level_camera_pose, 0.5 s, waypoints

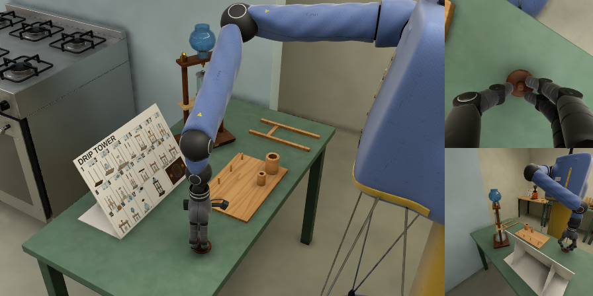R -65 1094 1079, 1 100 0, -9 0 -100, 21, tips 0 -22 176, 15 21 177, -15 21 177. Base. Camera 1136, 0 57 82, 100 0 0
R484774520501600500491500400021t500500500i500500500m500500500 B500500500

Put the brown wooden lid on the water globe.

R484775520501600500491500400022t500499500m500501500
